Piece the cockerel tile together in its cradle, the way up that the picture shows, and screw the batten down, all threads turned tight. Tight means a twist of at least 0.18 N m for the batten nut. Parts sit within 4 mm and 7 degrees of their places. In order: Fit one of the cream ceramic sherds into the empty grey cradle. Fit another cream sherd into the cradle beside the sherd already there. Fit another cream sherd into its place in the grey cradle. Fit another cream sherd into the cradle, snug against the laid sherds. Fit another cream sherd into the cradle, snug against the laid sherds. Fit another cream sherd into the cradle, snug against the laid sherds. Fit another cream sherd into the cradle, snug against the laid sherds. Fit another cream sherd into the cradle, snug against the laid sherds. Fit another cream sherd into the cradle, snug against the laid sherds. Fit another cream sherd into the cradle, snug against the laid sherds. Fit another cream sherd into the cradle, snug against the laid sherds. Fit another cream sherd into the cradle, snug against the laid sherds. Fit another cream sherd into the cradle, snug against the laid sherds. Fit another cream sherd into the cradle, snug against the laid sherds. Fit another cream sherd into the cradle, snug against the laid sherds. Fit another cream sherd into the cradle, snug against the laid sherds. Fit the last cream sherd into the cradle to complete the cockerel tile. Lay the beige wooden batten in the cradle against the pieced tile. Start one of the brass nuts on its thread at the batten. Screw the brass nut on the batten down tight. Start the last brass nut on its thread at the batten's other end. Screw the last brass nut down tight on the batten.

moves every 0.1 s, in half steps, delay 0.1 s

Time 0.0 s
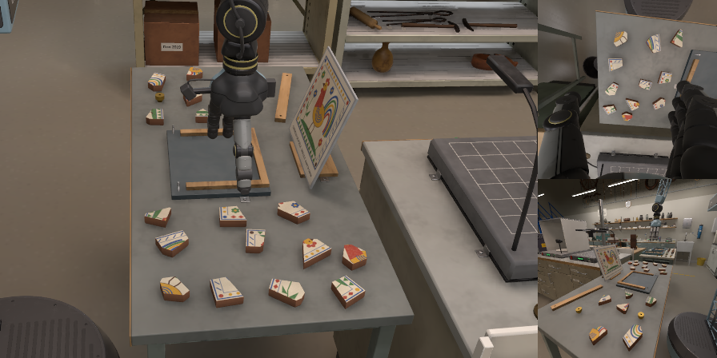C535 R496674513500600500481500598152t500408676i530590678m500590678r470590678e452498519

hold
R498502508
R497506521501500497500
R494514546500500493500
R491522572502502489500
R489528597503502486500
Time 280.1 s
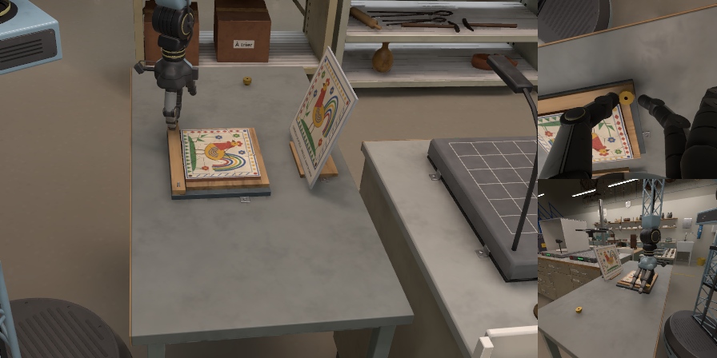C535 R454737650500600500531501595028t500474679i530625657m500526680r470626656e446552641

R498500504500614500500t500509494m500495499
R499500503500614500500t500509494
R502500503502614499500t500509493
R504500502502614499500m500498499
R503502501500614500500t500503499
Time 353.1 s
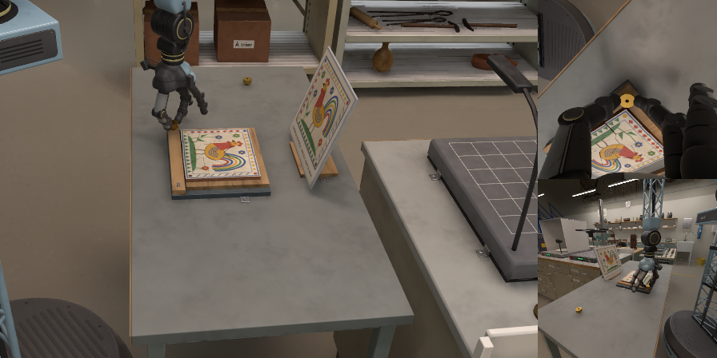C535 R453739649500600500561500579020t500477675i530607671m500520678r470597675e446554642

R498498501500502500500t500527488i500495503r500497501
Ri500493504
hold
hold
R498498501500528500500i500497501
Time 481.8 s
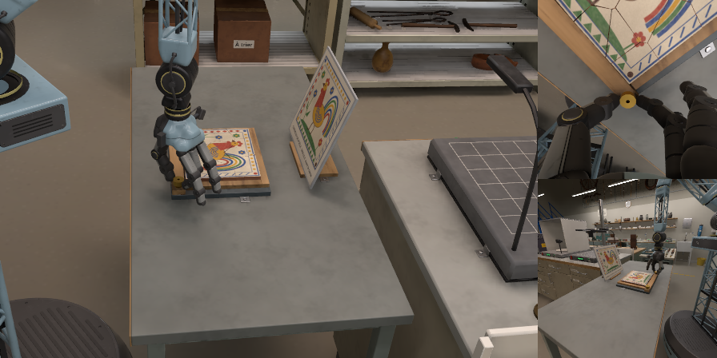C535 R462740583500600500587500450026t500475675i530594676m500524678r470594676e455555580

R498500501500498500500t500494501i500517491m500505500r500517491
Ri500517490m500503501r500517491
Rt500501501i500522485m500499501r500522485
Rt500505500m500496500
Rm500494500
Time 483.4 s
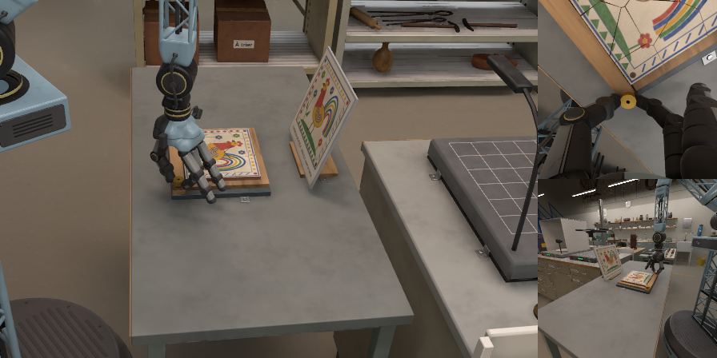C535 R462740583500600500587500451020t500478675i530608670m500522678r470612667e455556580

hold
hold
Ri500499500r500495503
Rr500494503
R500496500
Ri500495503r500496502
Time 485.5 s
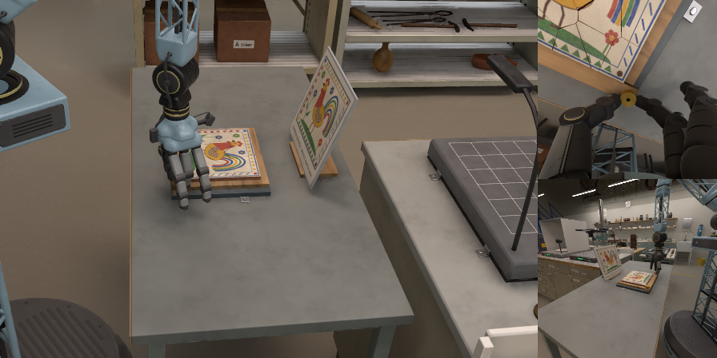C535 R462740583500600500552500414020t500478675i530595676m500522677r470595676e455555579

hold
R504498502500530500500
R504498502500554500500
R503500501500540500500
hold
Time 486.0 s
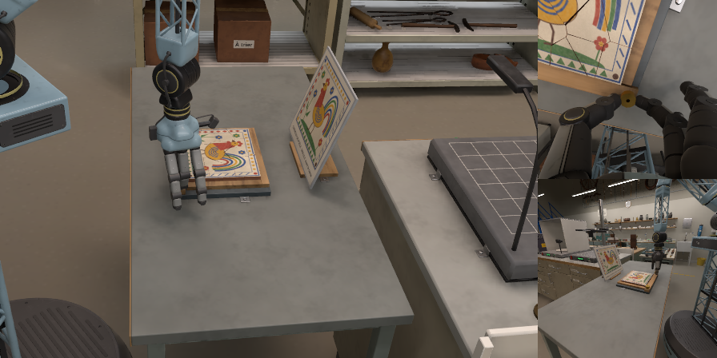C535 R462740583500600500529500404019t500479675i530595676m500521677r470595676e455555579

hold
Rt500520492m500470487
Rt500507498m500489497
Rt500499500m500499500
Rm500500499
Rm500500499
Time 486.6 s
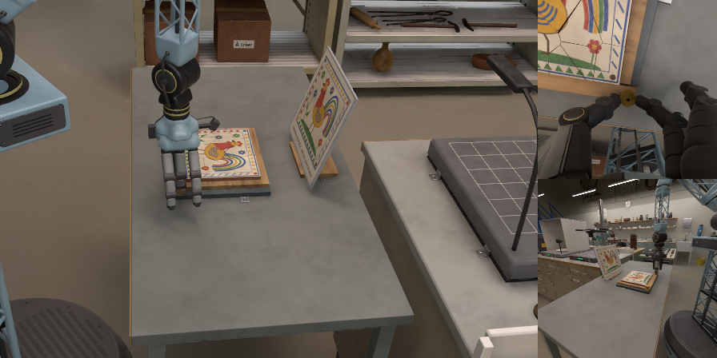C535 R462740583500600500527500404023t500476676i530595676m500523678r470595676e455555579

R503500501t500500499m500500499
Rt500497500i500502499m500502500r500502499
Rt500494499i500511495m500505500r500511494
Rt500493500i500516491m500505500r500517491
Rt500496500i500520488m500503500r500517490
Ri500518488r500515490
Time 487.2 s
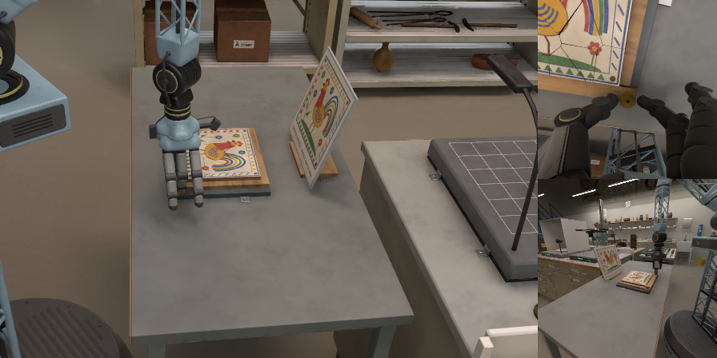C535 R462740583500600500527500404035t500470675i530607670m500528678r470608669e455555579

Ri500513490m500499500r500513490
R500500500500492500500i500507494r500510492
R500500500500460500500i500504497
R500500500501428502500
R500500500501412502500i500501499
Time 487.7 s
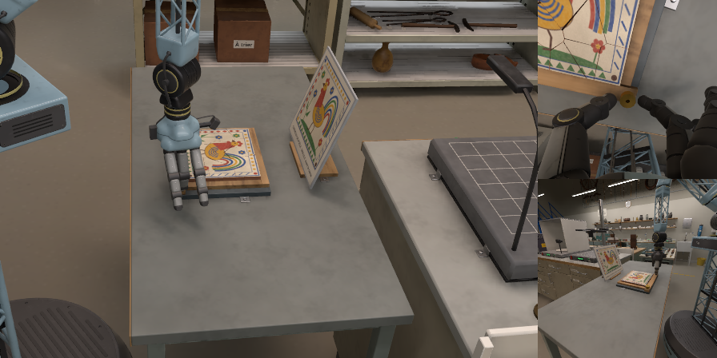C535 R462740583500600500546500411035t500470675i530624657m500528678r470624658e455555580

R502500499500416500500
R500500500500448500500
hold
Ri500503497
Ri500503497
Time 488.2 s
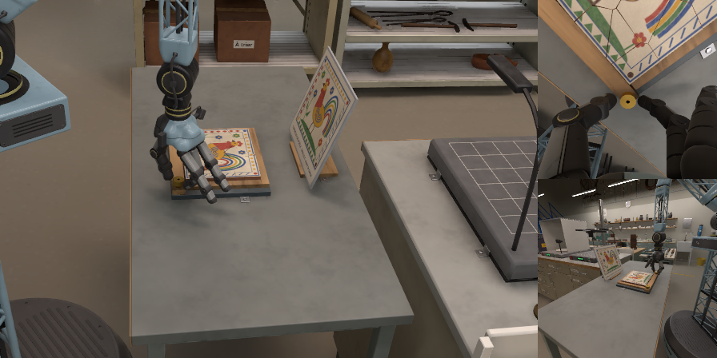C535 R462740583499600500583500444035t500470675i530620661m500528678r470624657e454555580

Ri500503497
Ri500503497
Ri500503497
Ri500506494
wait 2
Rt500503500m500498500
Rt500504500m500496500
hold
Rt500504500m500496500
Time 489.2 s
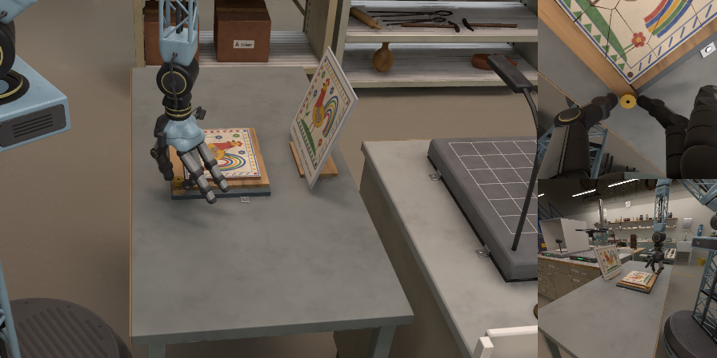C535 R462740583499600500582500443027t500474675i530619662m500524678r470624657e455555580

Rt500504500m500496500
Rt500504500m500501500
Rt500504500
Rt500504499i500505495m500492498
Rt500513495i500502498m500476491r500495505
Rt500522490i500499501m500463483r500493506
Rt500525488i500495504m500461480r500493506
R500500500t500526488i500494504r500490508
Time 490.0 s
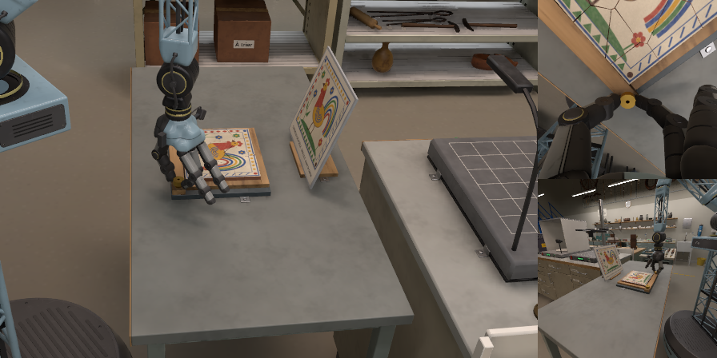C535 R462740583499600500582500443020t500478675i530616665m500521677r470616664e455555580

Ri500494504r500494504
Rt500525489i500494504r500496503
Ri500493505r500497502
R500500500500516500500i500493504r500496502
R500500500500548500500i500497502r500498501
R500500500500554500500r500497502
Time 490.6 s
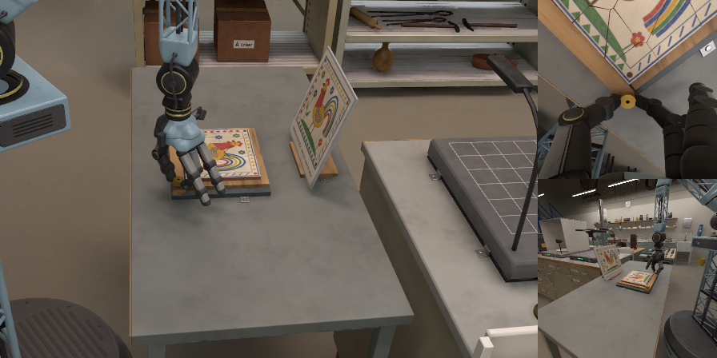C535 R462740583500600500577500436020t500478675i530604673m500522677r470607671e455555580

R500500500500530500500i500499501r500495503
Ri500499500r500496502
Ri500501499r500498501
Rr500498501
R505500504502508499500i500498501r500497501
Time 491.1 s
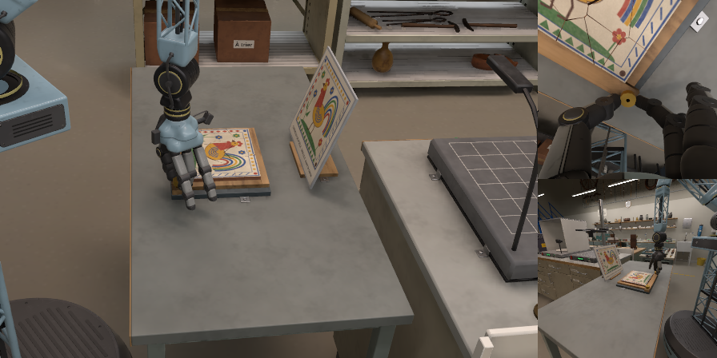C535 R462740583499600500563500422020t500478675i530604672m500521677r470603673e455555580

R505500504502520499500
R507500503500522500500i500496502r500497501
R508500505i500497501r500496502
hold
Ri500497501r500496501
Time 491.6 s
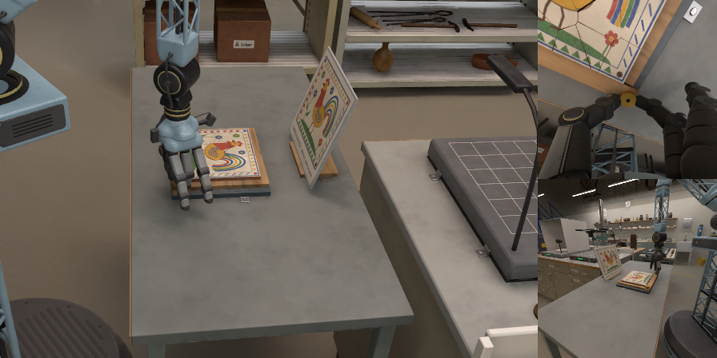C535 R462740583499600500553500415020t500478675i530600674m500522677r470597675e455556580

Ri500496502
R507500503502508499500
R507500503502518499500i500496501
R507500503500518500500
hold
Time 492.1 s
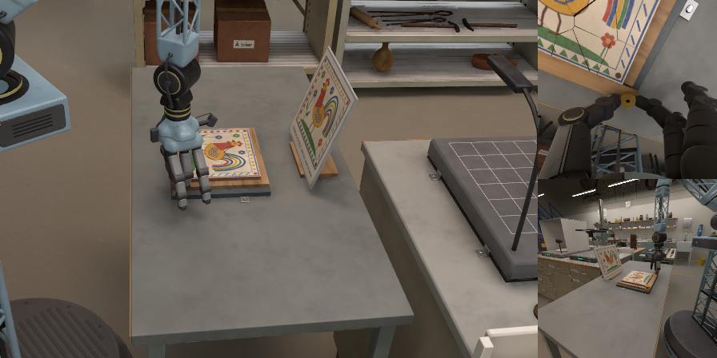C535 R462740583499600500546500411020t500478675i530595676m500521677r470594676e455556580

hold
hold
R506500501502510499500
R506500501500518500500
R506500501500514500500
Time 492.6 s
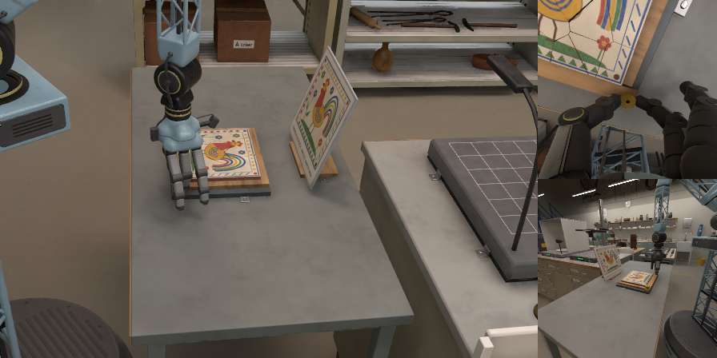C535 R462740583499600500539500408020t500478675i530594676m500521677r470594676e455556580

hold
hold
R504500502500510500500
R503500501500518500500
R503500501500514500500
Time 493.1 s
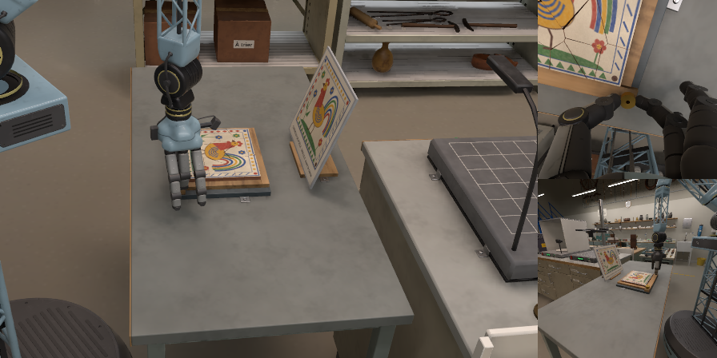C535 R463740583499600500531500405020t500478675i530594676m500522677r470594676e455556580

hold
hold
hold
R500500500502502499500t500519492m500470487
Rt500507498m500489497
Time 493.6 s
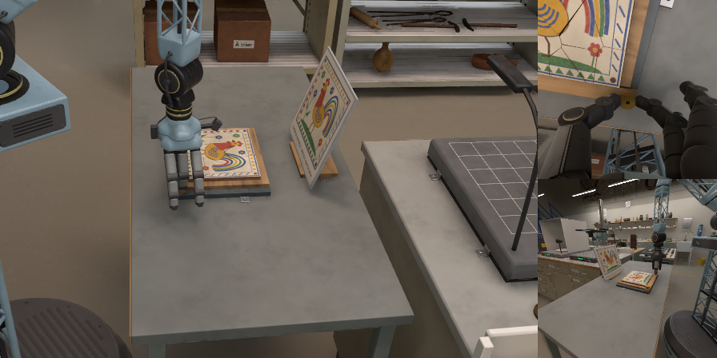C535 R463740583499600500528500404020t500478675i530594676m500522677r470594676e455556579

R500500500500502500500t500499500m500499500
R501500502m500501500
hold
Rt500499500m500500499
Rt500496500i500504498m500502500r500504498
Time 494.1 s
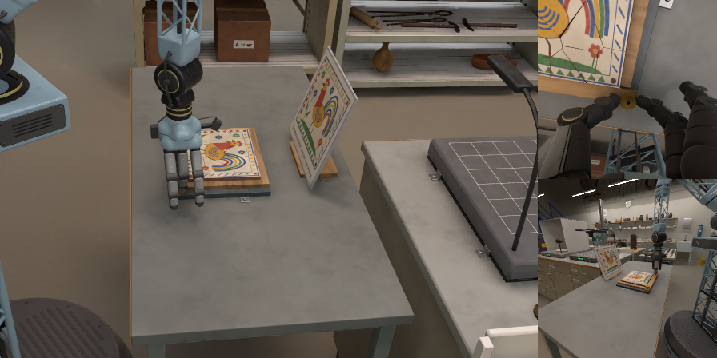C535 R463740583500600500527500404025t500476675i530594676m500524678r470594676e455555580

Rt500492500i500512494m500507500r500512494
Rt500491500i500516491m500508500r500516491
Rt500494500i500520488m500505500r500520488
hold
Ri500510493r500510493
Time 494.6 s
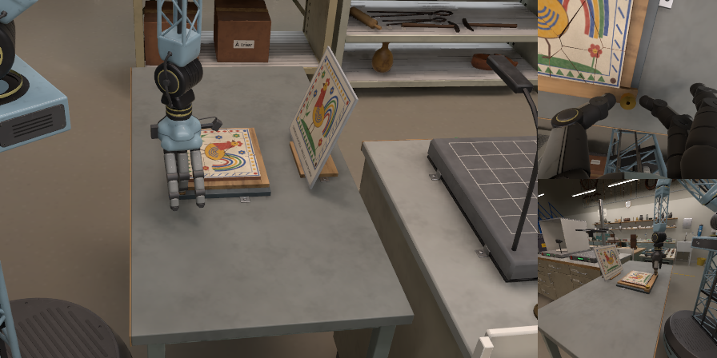C535 R463740583500600500527500404041t500467676i530614665m500532678r470614665e455555580

Ri500508494r500508494
Rr500506495
Ri500504497r500504497
hold
Ri500501499
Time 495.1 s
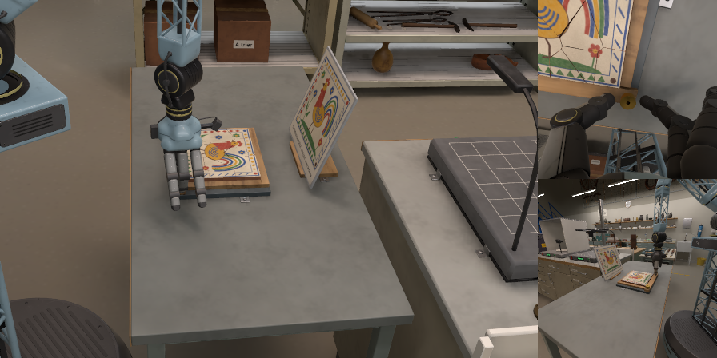C535 R463740583500600500527500404041t500467676i530625657m500532678r470625657e455555580

R500498500t500497500m500502500
R500486500t500494500m500506500
R500474500500502500500t500491500m500509500
R498468501500520500500t500489500m500511500
R500470500500536500500t500488500m500511500
R502480499500534500500t500489500m500511500
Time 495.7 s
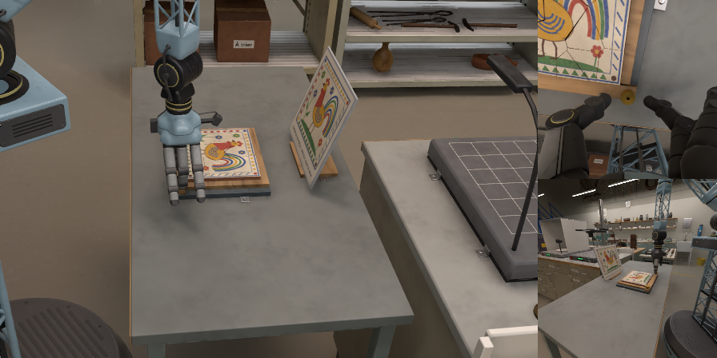C535 R463735584500600500517500401061t500457676i530625657m500542678r470625657e447550583

R500490500500524500500t500492500
R500496500500514500500m500504500
hold
hold
hold
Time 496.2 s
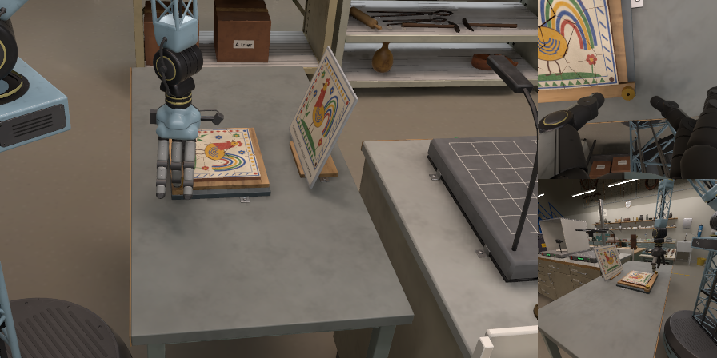C535 R463733583500600500501500400079t500448676i530625657m500550678r470625657e446549584

R500498500e502498499
R500488500e502488499
R500474500e502474499
R500462500e500462500
R500452500e493454504
R500446500e485448507
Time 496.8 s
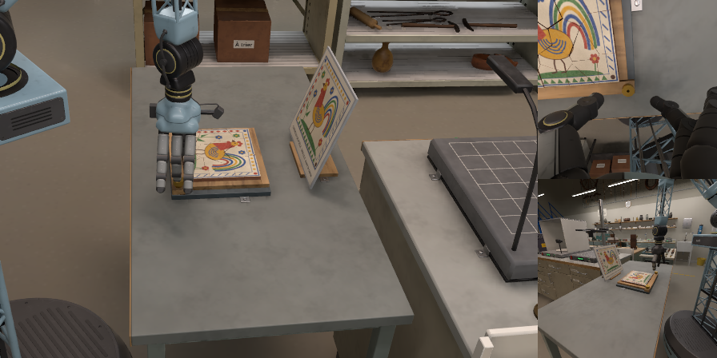C535 R463726583500600500501500400079t500448676i530625657m500550678r470625657e445541585

R500452500e492454505
R500460500e499460503
R500462500e501462502
R500460500e500460500
R498460501e500460500
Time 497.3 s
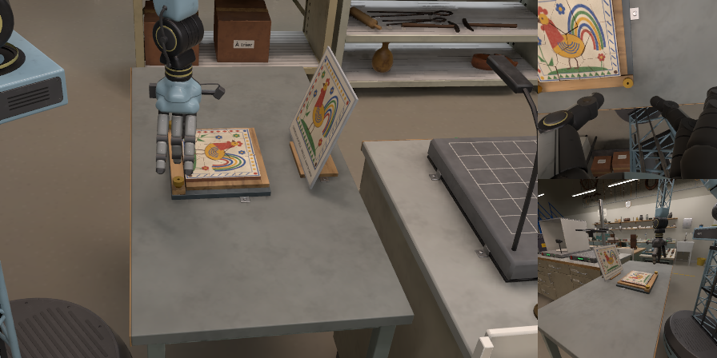C535 R463713583500600500501500400079t500448676i530625657m500550678r470625657e443529585

R500462500e502462499
R500462500e500462500
R500464500e504464500
R500460500e503460501
R500462500e505462497
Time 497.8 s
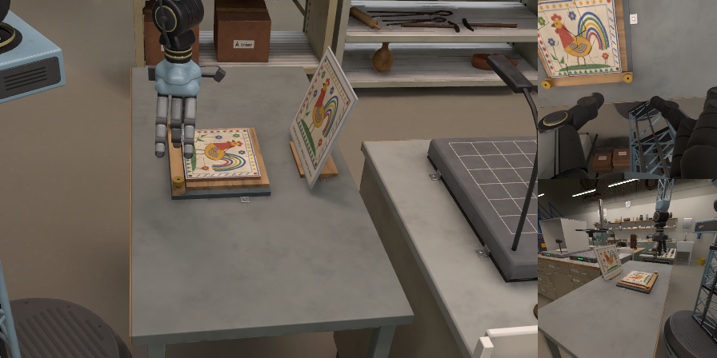C535 R463703583500600500501500400079t500448676i530625657m500550678r470625657e444518585

R500472500e516470492
R500486500e515484493
Re505494497
hold
hold
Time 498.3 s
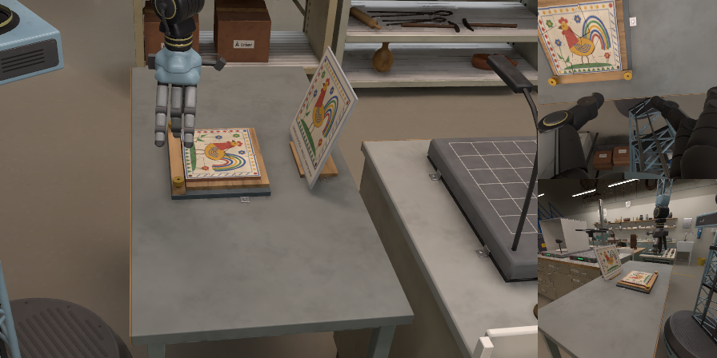C535 R463698583500600500501500400079t500448676i530625657m500550678r470625657e446514584

hold
hold
hold
hold
hold
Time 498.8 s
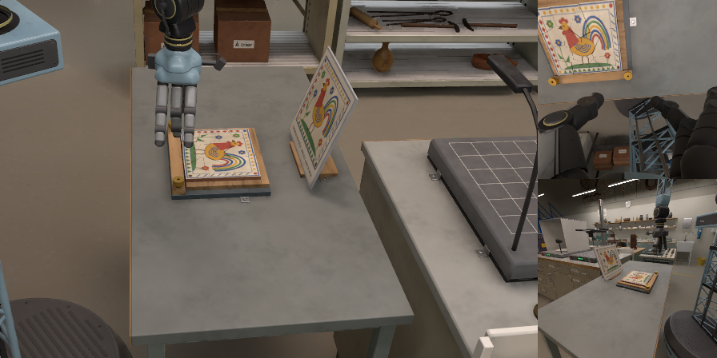C535 R463698583500600500501500400079t500448676i530625657m500550678r470625657e446514584

hold
hold
hold
hold
hold
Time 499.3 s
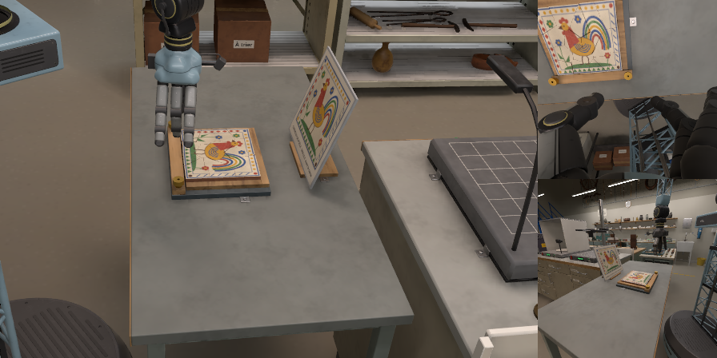C535 R463698583500600500501500400079t500448676i530625657m500550678r470625657e446514584

done
